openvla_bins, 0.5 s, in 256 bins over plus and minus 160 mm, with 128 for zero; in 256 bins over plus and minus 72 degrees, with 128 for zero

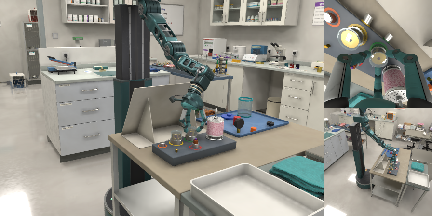R 128 87 1267, -2 97 26, 76 -15 63, 44, tips 0 -29 153, 27 15 153, -27 16 153. Base. Camera 508, 1 -97 -26

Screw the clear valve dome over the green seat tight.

128 128 128 130 52 107 79 128 131 128 125 127 127 130 126 128 128 128 128
